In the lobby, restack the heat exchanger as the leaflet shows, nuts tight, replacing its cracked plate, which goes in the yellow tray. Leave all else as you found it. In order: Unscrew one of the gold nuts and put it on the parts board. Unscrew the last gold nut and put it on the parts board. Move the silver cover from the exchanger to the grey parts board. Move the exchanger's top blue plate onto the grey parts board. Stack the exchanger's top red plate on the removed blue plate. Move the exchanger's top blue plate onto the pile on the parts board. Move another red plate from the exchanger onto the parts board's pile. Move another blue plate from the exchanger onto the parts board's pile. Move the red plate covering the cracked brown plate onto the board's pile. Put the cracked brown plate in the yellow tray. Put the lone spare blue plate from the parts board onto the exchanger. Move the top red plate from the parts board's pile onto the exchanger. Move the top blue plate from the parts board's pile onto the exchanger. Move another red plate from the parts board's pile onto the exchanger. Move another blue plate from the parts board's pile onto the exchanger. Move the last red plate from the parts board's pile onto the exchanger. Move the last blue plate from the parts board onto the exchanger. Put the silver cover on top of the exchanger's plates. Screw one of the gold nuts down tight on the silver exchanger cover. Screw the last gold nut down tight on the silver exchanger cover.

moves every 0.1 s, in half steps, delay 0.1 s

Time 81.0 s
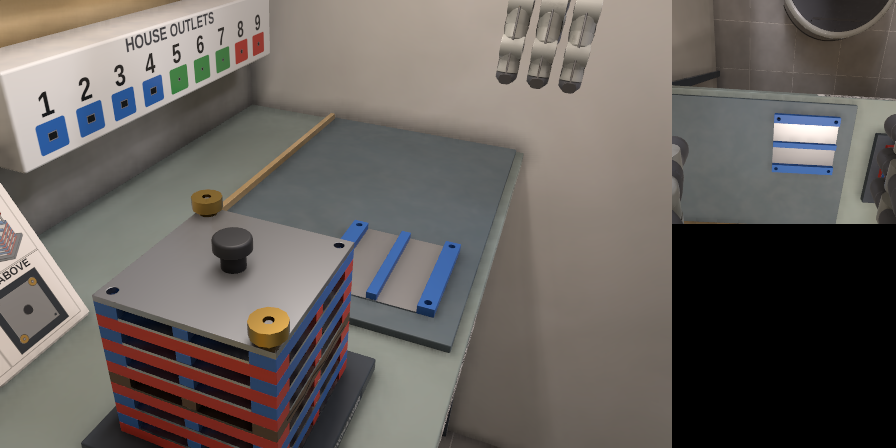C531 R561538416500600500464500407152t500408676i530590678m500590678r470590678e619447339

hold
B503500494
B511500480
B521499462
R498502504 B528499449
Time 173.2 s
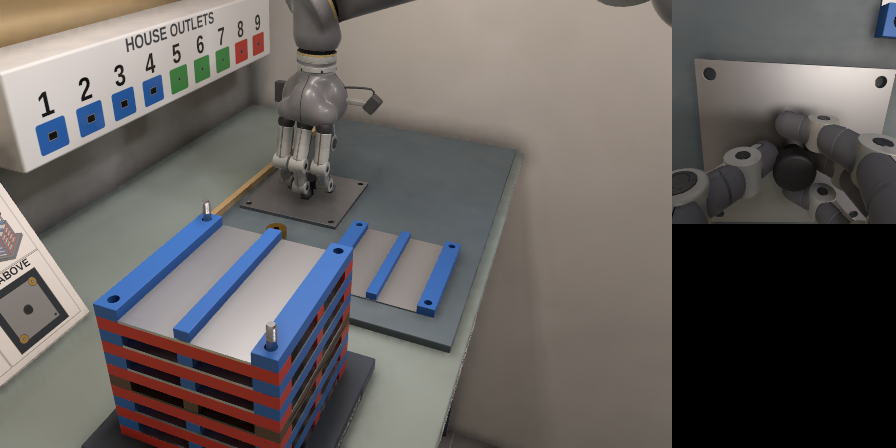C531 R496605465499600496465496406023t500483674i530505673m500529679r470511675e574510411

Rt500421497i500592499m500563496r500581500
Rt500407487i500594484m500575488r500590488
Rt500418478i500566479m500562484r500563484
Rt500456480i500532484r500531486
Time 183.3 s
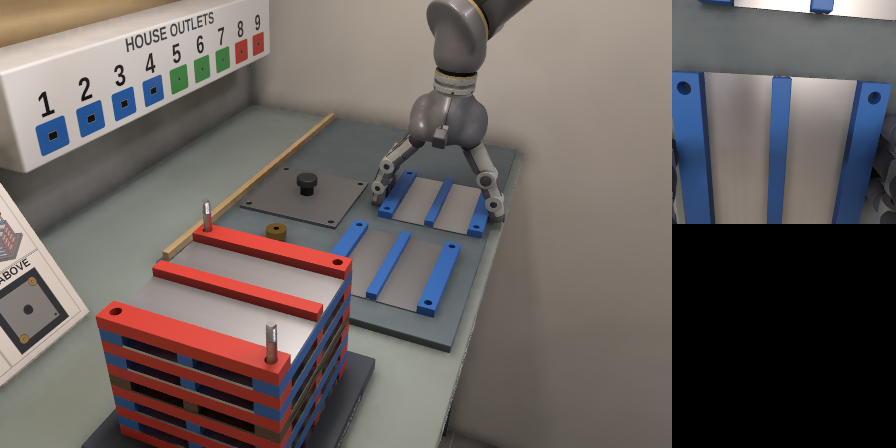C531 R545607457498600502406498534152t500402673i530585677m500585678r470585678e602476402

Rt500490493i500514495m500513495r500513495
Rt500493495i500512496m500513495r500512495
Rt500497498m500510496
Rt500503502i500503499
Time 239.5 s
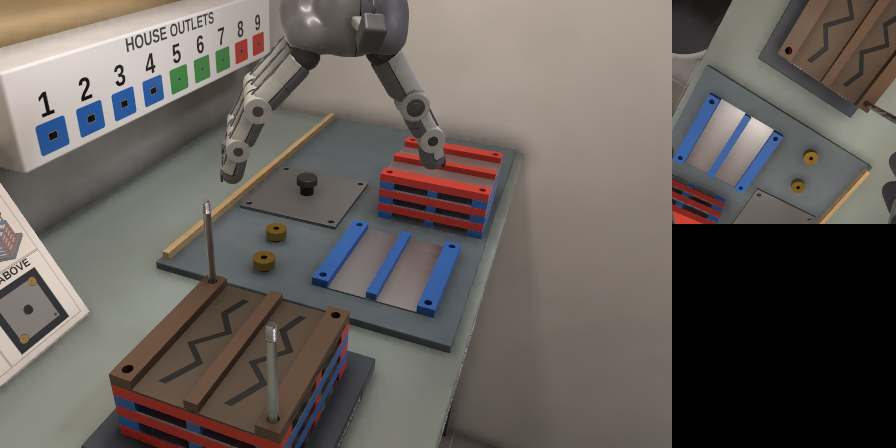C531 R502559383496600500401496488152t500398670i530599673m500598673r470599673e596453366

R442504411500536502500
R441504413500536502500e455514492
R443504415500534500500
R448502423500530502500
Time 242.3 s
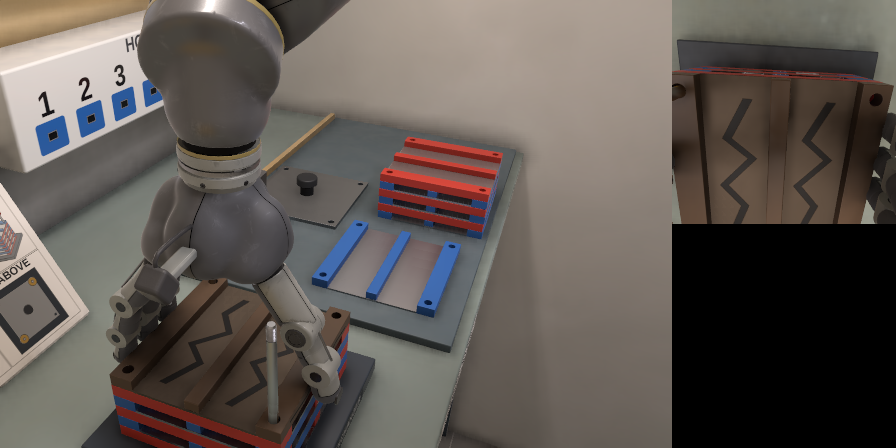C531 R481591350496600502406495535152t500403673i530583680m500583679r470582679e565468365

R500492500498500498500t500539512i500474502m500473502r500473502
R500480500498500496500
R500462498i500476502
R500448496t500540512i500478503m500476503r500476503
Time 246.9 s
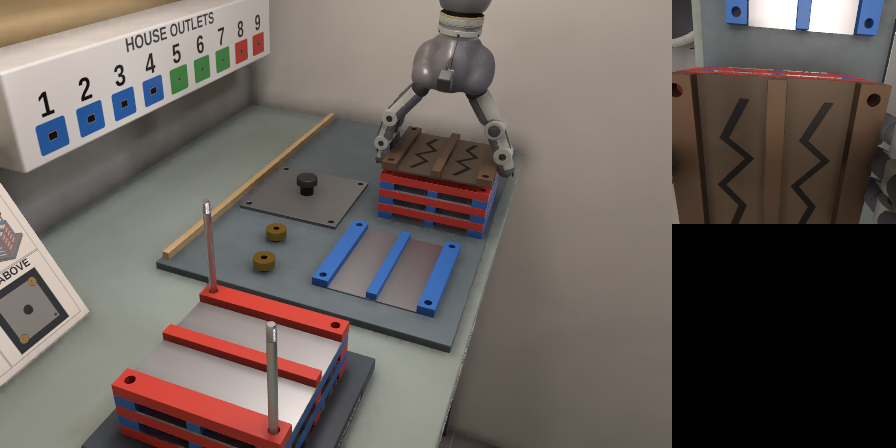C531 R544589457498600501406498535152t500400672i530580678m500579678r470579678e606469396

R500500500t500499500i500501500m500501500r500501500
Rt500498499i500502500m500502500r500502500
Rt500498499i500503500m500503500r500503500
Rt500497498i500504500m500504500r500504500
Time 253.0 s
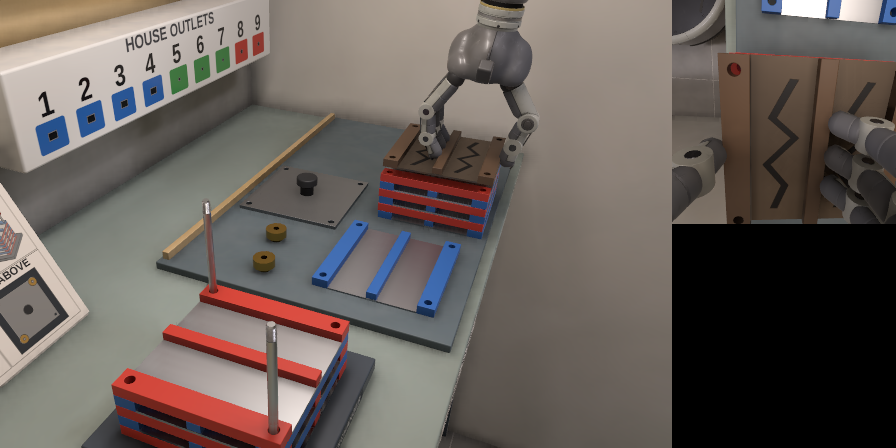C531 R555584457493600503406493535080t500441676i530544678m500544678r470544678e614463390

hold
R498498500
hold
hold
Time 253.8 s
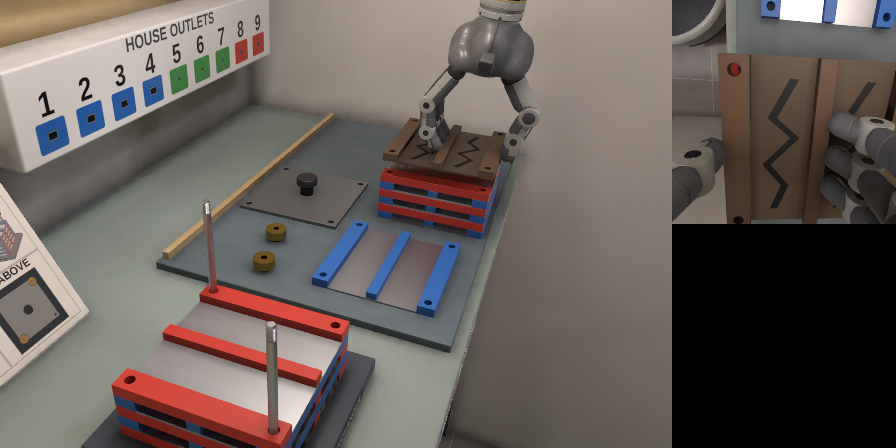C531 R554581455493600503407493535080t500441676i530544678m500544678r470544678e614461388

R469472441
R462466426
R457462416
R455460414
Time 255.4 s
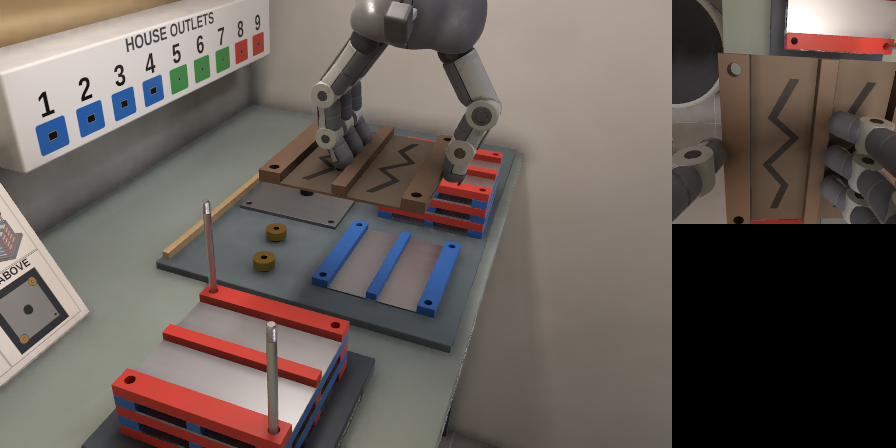C531 R518556383494600503407493535080t500441676i530544678m500544678r470544678e606446350

R450498405
R450500405
R450500405
R450500405
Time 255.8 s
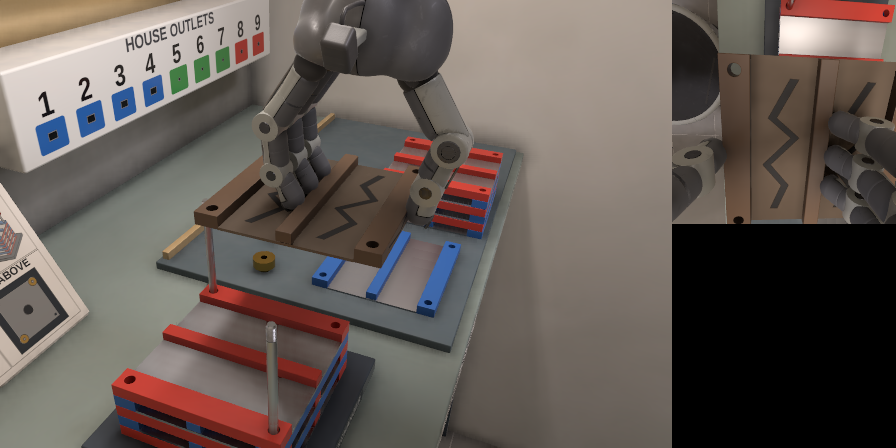C531 R507556361494600503407493535080t500441676i530544678m500544678r470544678e601447350

R452498405500500500500
R452498405e451518512
R450500405e445520509
R450500407e442522501
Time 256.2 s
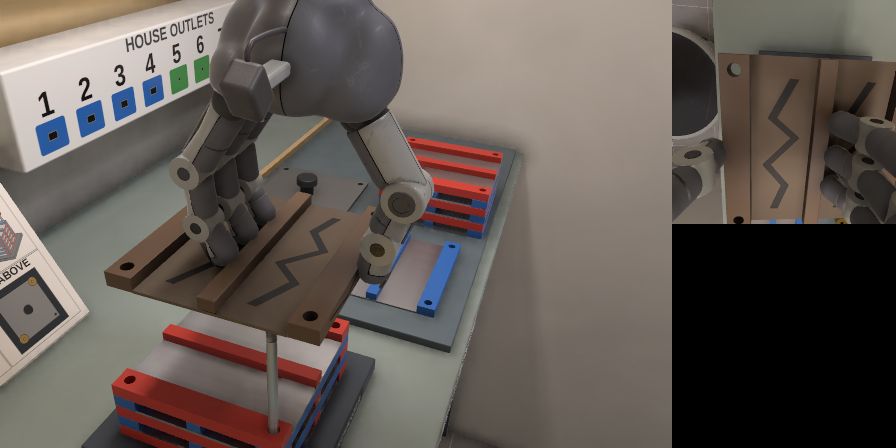C531 R495556337495600503407494535080t500441676i530544678m500544678r470544678e587452353

R452498404
R452498405
R452500405
R450500405
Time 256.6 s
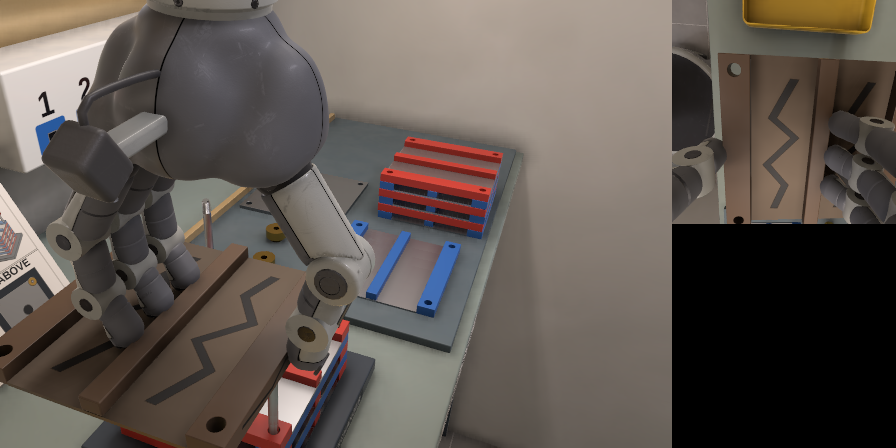C531 R484556316495600503407494535080t500441676i530544678m500544678r470544678e573458349

R452506405
R452516407
R455534414500502502500
R459554422e437550466
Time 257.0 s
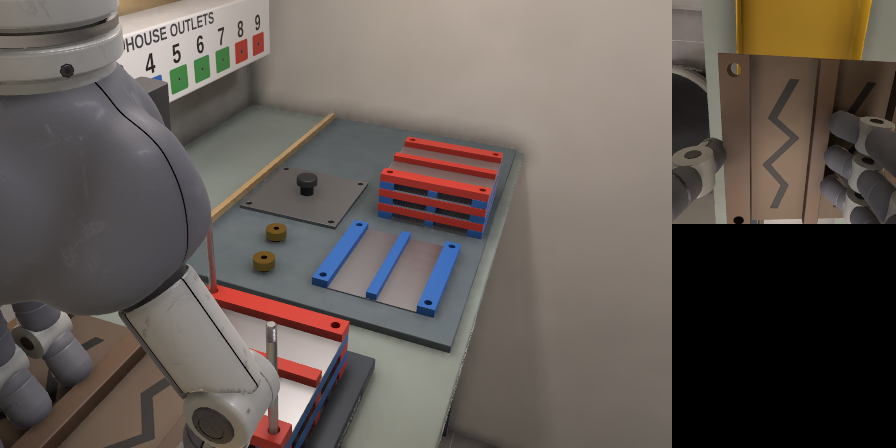C531 R473559295495600503407494536080t500441676i530544678m500544678r470544678e558467340

R466570431
R469580441
R473582445
R472582449
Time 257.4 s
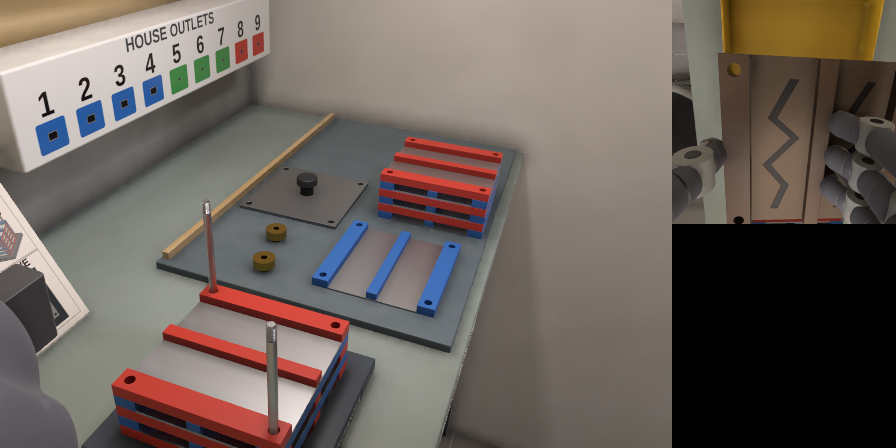C531 R466575280495600503407494536080t500441676i530544678m500544678r470544678e545480332

R478574456
R483564468
R488546479
R493530491
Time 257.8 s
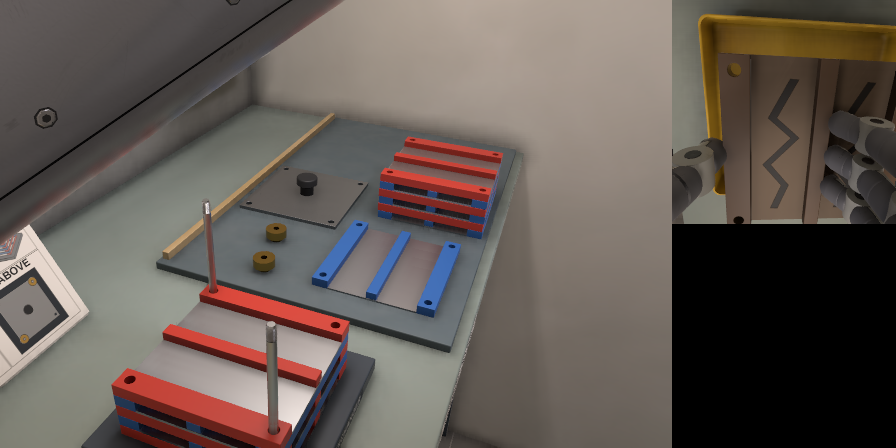C531 R461591271495600503407494536080t500441676i530544678m500544678r470544678e538490325

R498516498
hold
hold
hold
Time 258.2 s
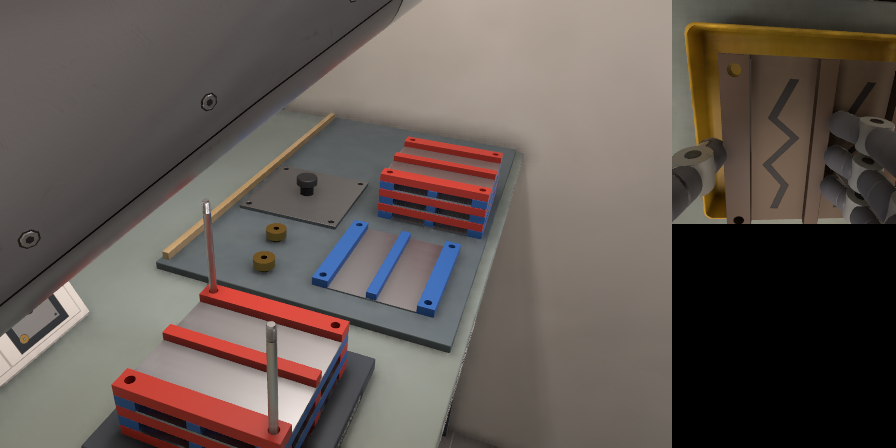C531 R461594270495600503407494536080t500441676i530544678m500544678r470544678e538491325

hold
hold
R500498502
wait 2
R500500500
R500508500e494510505
R500518500e492514503
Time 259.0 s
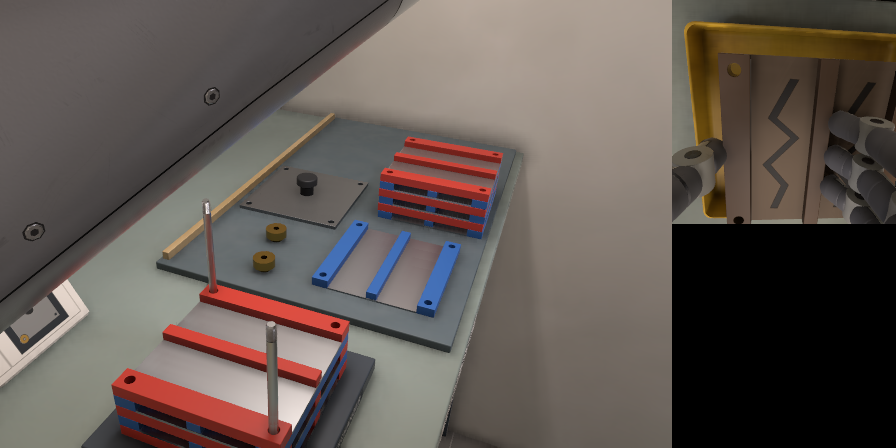C531 R461594270494600503407494536080t500441676i530544678m500544678r470544678e538491325

R498532500
R500540498
R500542500
R500540502
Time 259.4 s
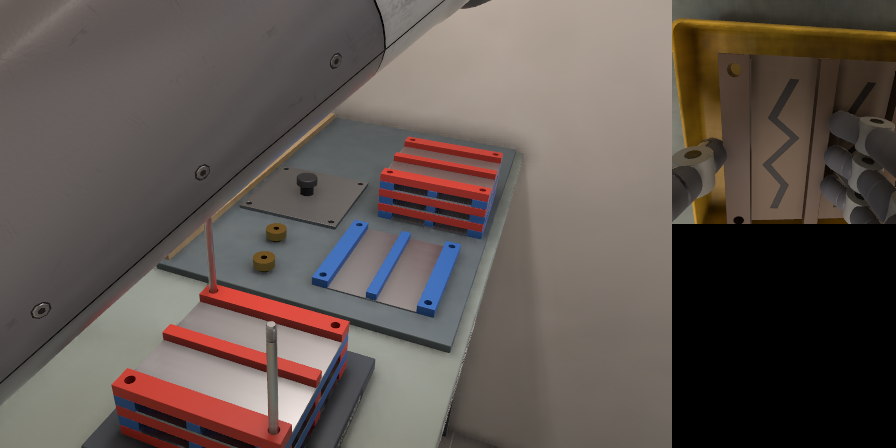C531 R460602270495600503407494536080t500441676i530544678m500544678r470544678e535495325

R500530500
R502518500t500530497i500484497m500484497r500484497
R502508500t500510500i500495499m500495499r500495499
Rt500499500i500501500m500501500r500501500
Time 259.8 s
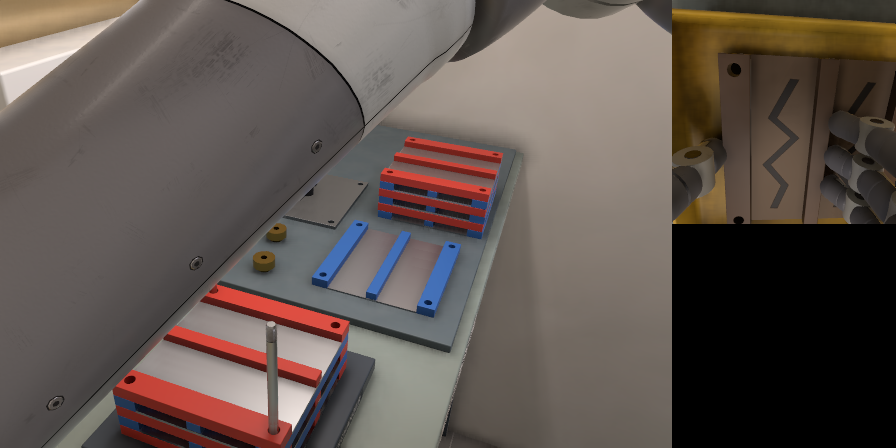C531 R460608270495600503407494536080t500441676i530544678m500544678r470544678e534498325

Rt500498500i500502500m500502500r500502500
Rt500497500i500503500m500503500r500503500
Rt500496500i500504500m500504500r500504500
Rt500496500i500510500m500510500r500510500
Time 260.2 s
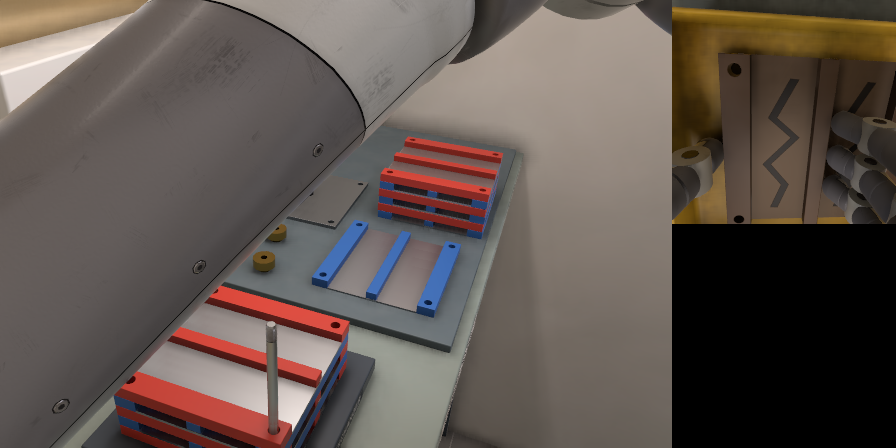C531 R460608270494600503407494536086t500438676i530547678m500547678r470547678e534498325

hold
hold
hold
Rt500500501
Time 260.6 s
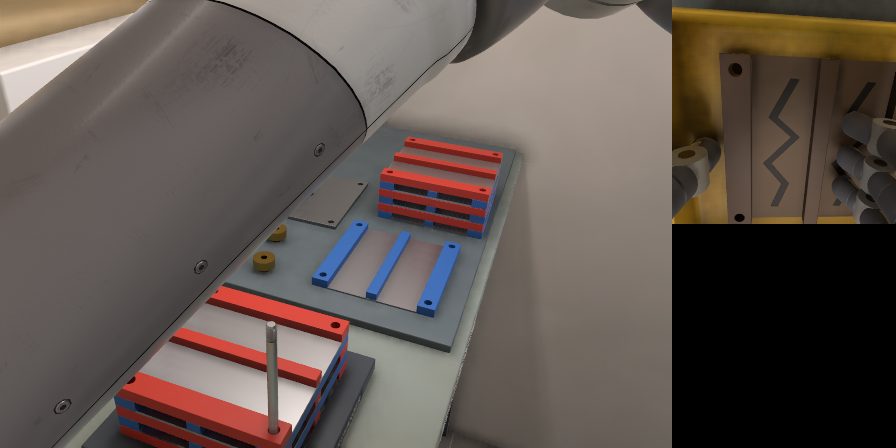C531 R460608270494600503407494536098t500435676i530556678m500556678r470556678e534498325

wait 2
R500488500t500501500
R500474500
R502452504t500502500
R503434510t500497500i500506500m500506500r500506500
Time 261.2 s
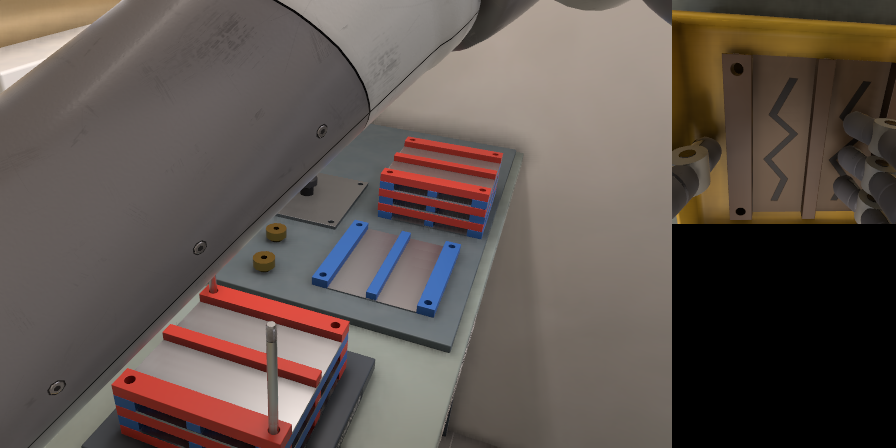C531 R460604270494600503407494536097t500436676i530556678m500556678r470556678e536494325

R510420523t500488500i500514500m500514500r500514500e524456522
R517414536t500481500i500520500m500520500r500520500e529448533
R522416550t500474499i500520500m500520500r500520500
R525418558500500498500t500476497i500522498m500523498r500523498
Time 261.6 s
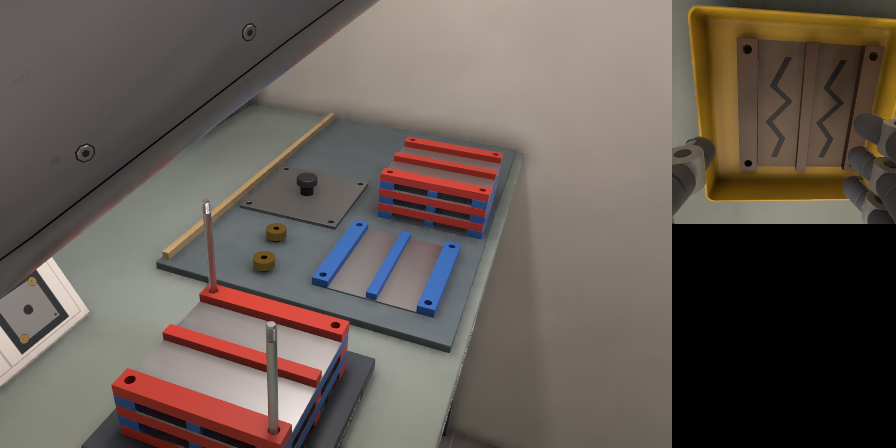C531 R463586276493600503407493536126t500423677i530572679m500572679r470572679e543482332

R527420561t500479493i500520495m500520495r500520495
R527420561t500488495i500517495m500517495r500517495
R529424565
R532432571
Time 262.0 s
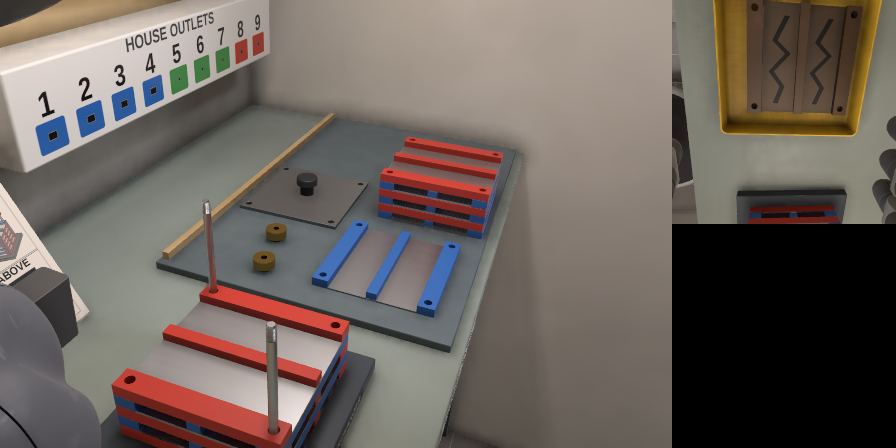C531 R468570288494600503407493536152t500402672i530594675m500594675r470594675e551473338

R535448581e554462543
R538464590500500496500e554466545
R540482594
R540492594
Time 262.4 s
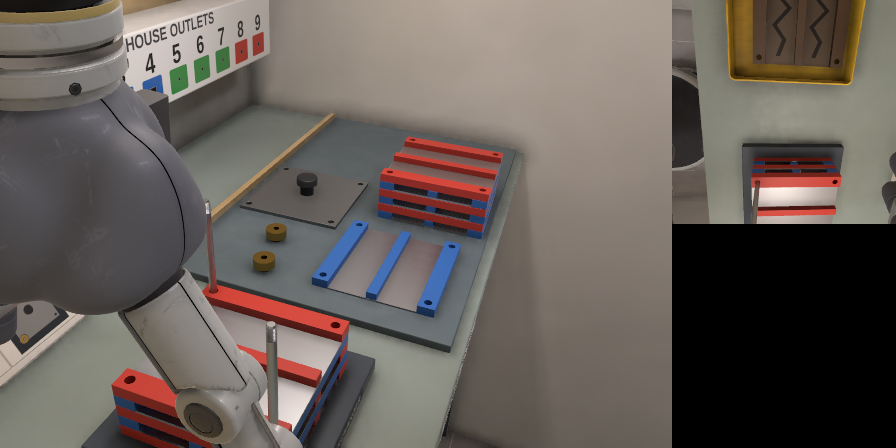C531 R475558305494600503407494536152t500399671i530598673m500599673r470599673e564463347

R542498596
R542500596498502498500
R542500596
R542500596500500498500
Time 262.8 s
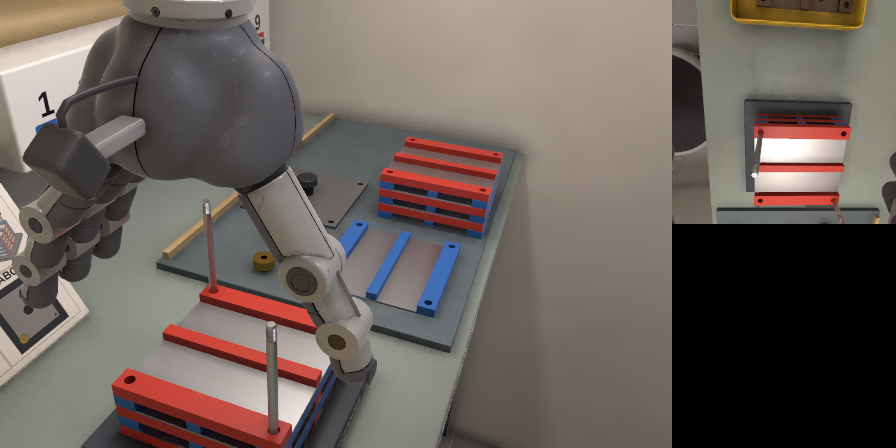C531 R486558329495600502407495536152t500399671i530598673m500599673r470599673e580455355

R542500594e547486518
R542500594500500498500
R542500598
R542498596
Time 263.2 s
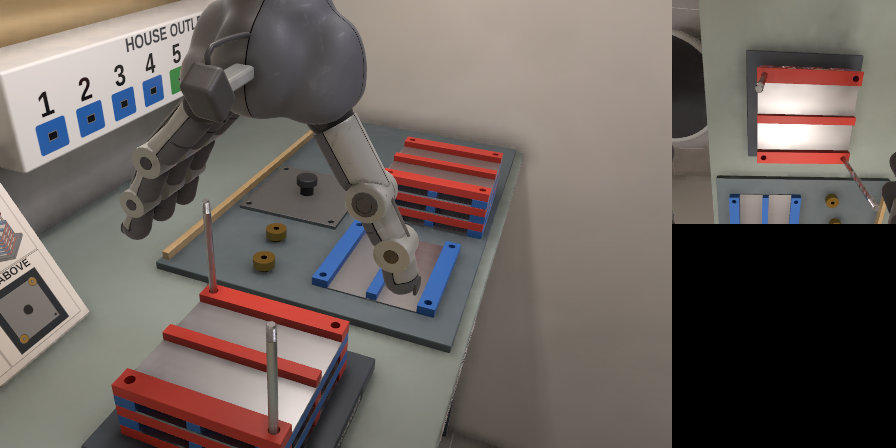C531 R495558351495600502407495536152t500399671i530598673m500599673r470599673e591452358

R542500594
R542500596
R542500596
R542500596500500498500e522500520
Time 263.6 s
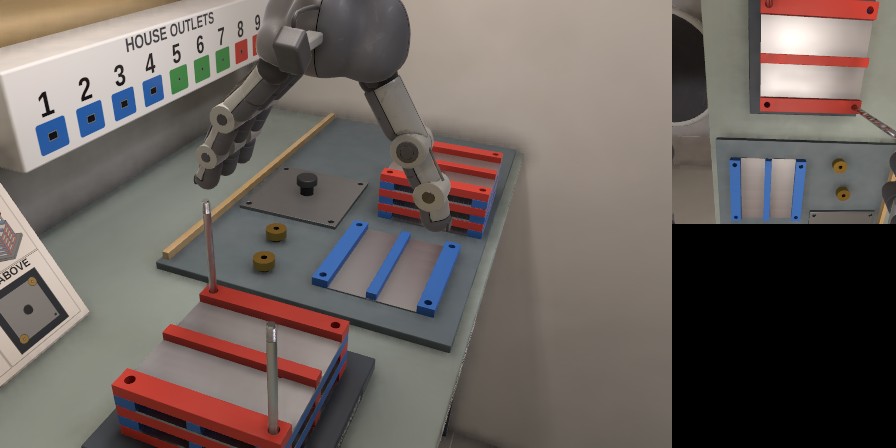C531 R503558369495600501407495536152t500399671i530598673m500599673r470599673e596450359

R542502594e520504526
R540508594500502498500
R539526588
R535546579500500498500
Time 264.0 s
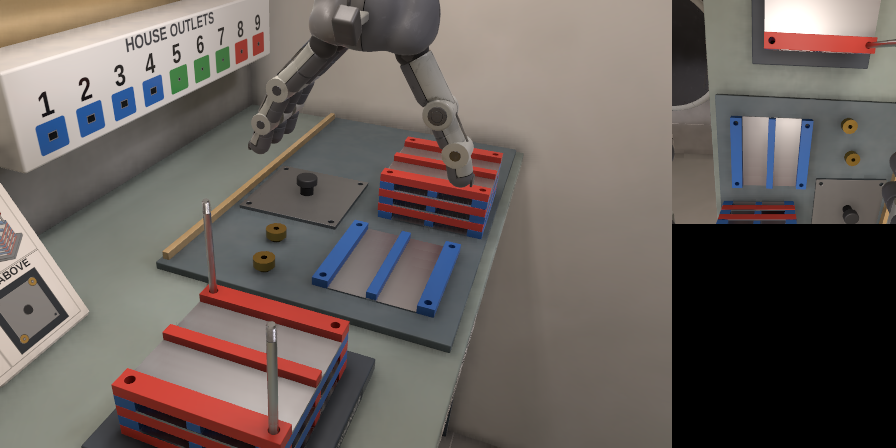C531 R513559393496600501407496536152t500399671i530598673m500599673r470599673e602451365

R527570563
R520586548
R515594535
R514596527
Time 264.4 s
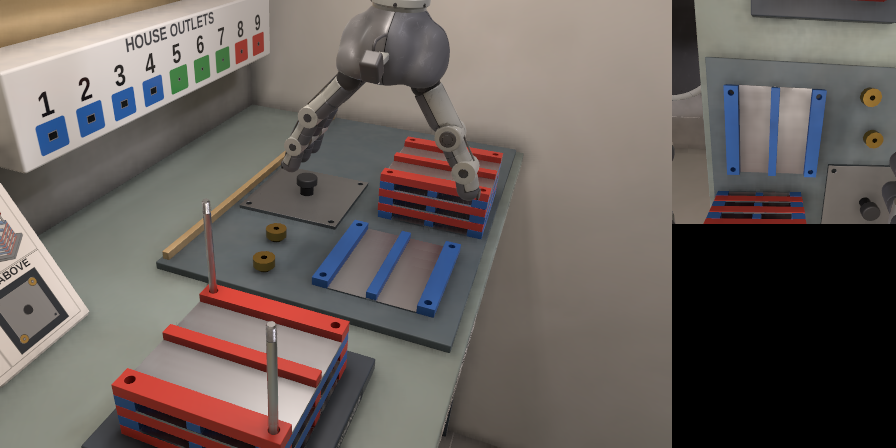C531 R518575406497600500407497536152t500399671i530598673m500599673r470599673e599457376

R510586521
R507572517e485528539
R505552508e489522529
R504534504
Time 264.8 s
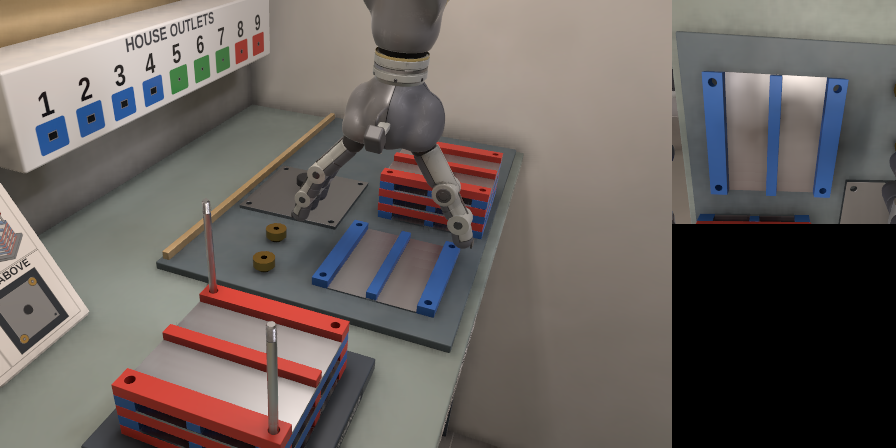C531 R520593411498600501407498536152t500399671i530598673m500599673r470599673e595463385

R500514500
hold
hold
R500500500
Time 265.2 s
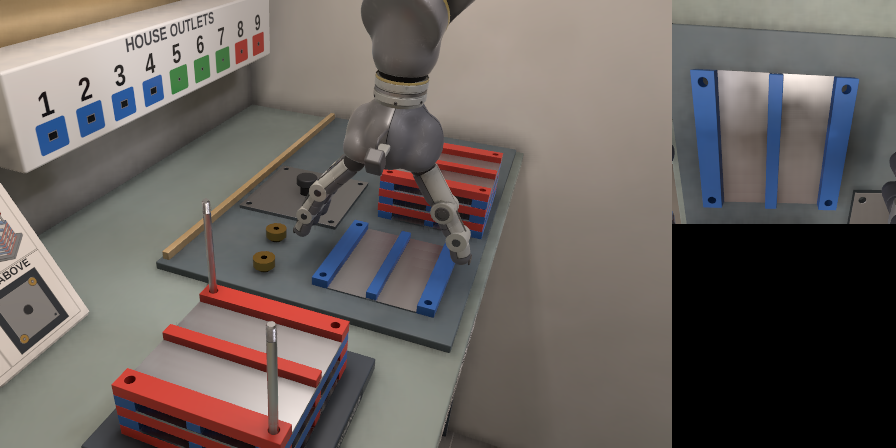C531 R520596411497600501407497536152t500399671i530598673m500599673r470599673e594464386

R500502500
R502510500
R504520500
R506534501
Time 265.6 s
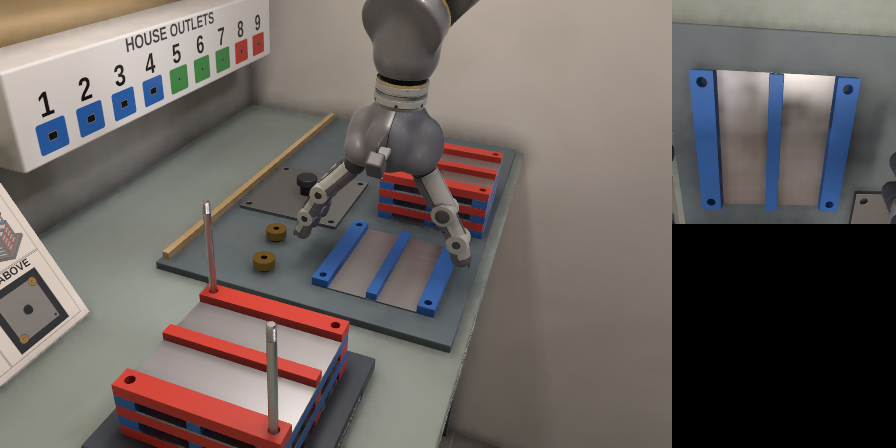C531 R521599411497600501407497536152t500399671i530598673m500599673r470599673e594465387

R506544501t500508505i500496503m500495503r500495503
R504538500t500516505i500488505m500487505r500487505
R502526500t500516504i500487504m500487504
Rt500509502i500488502m500489502r500489502
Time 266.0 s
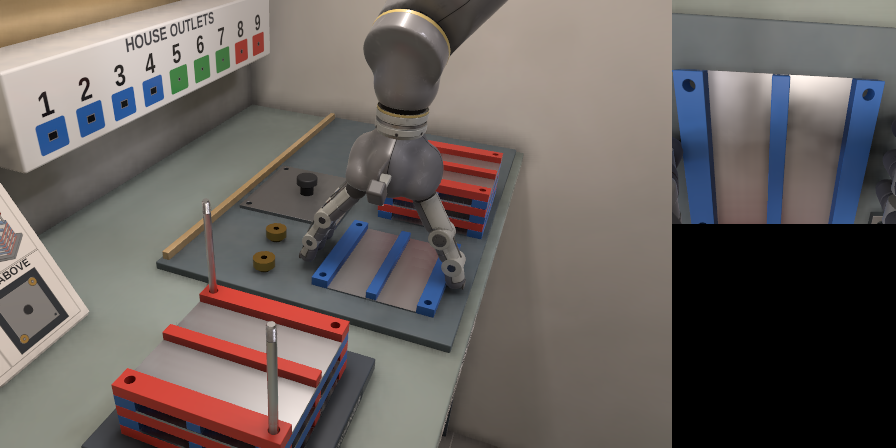C531 R522606412497600501407497536152t500408675i530592677m500591677r470591677e591468389

R500504498t500489496i500499501m500498501r500499501
Rt500503503i500493504m500493504r500493503
Rt500521508i500487505m500487505r500487505
Rt500534510i500479506m500479506r500479506
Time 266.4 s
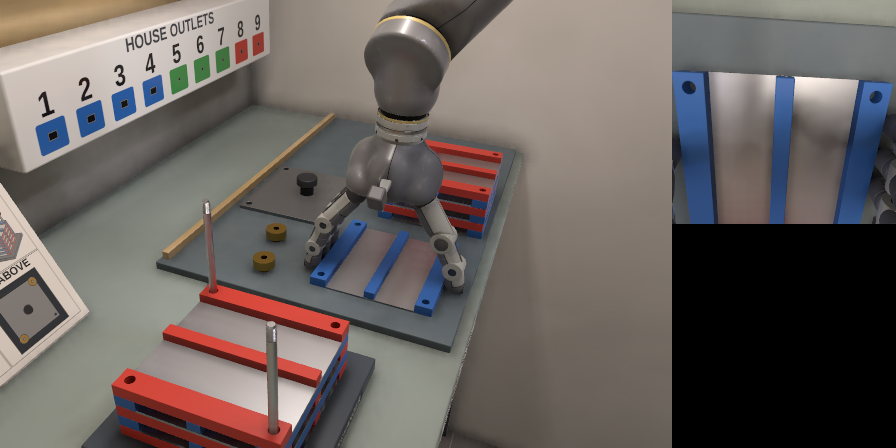C531 R522607411497600501407497536152t500405674i530587679m500586679r470586679e591468390

Rt500533509i500482505
R500500502t500538510i500477503m500476503r500476503
R500490500m500477503r500477503
R500474500t500539510
R500450500i500480503m500480503r500480503
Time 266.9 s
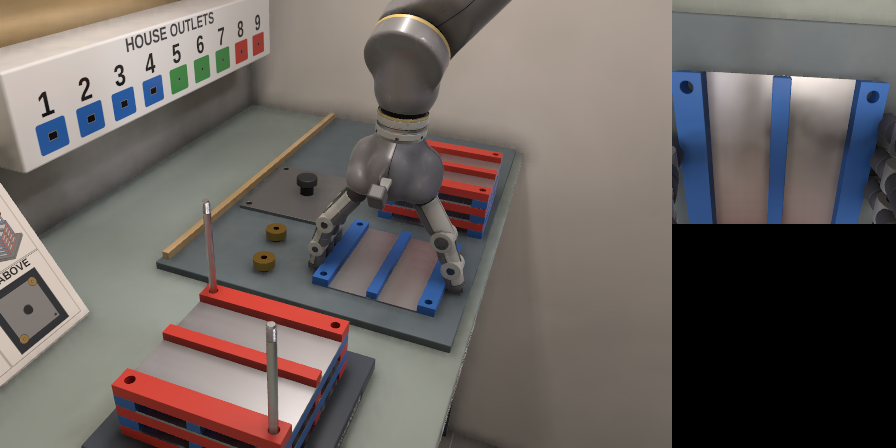C531 R522606411497600501407497536152t500405675i530583679m500582679r470582679e591468389

R500430500
R498418500
R496412498e529470466
R495408492e527470464
